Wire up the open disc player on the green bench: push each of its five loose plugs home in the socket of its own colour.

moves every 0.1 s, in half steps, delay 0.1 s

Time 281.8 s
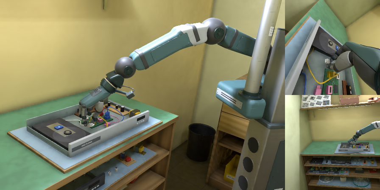C519 R462612475489599510413496451000t515535625i516556626m507544568e568524513

R504518501498504501500
R503510501498502501500
hold
hold
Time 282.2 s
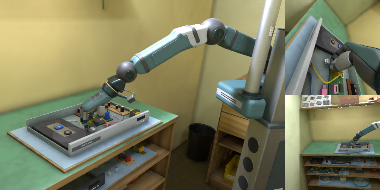C519 R464615475490599509412495453000t515535625i516556626m507544568e568525513

hold
Rt501504499i501496498m500500501
R498498501t501499499i500502499m500499503
Rt500493500i499509500m500499504
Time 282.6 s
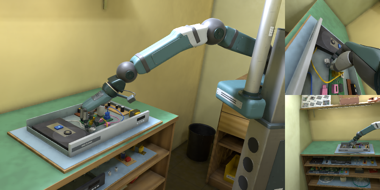C519 R464615475490599509412495453000t515535624i516556626m507544568e568525513

R500500500501498502500t500492500i499510500m500499504
R503498497508488506500t500492500i499509500m500499503
R506496494516478509500t500496500m499500502
R508498493519474513500m499501502
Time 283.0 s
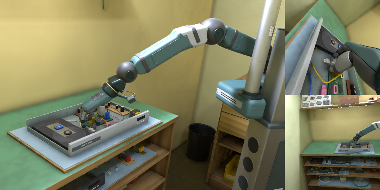C519 R464615475487599511414494450010t515528624i515565626m507543572e568524513

R508500493518472515500
R508500493520474514500
R508500493520474514500
R508502493520474514500
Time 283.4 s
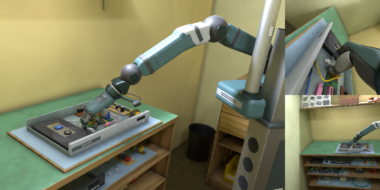C519 R465614474474594521426494433014t515527624i515567625m506544574e569522512

R506504494520474514500
R507504496520476514500
R507504496518478515500
R505502496511486509500
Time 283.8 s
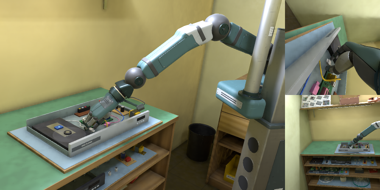C519 R466615473459587528441498419014t515527624i515567625m506544574e571520511

hold
hold
R496500501505496502500t500501500i500499500
R494502502508492504500t500505499i500496499m500500499
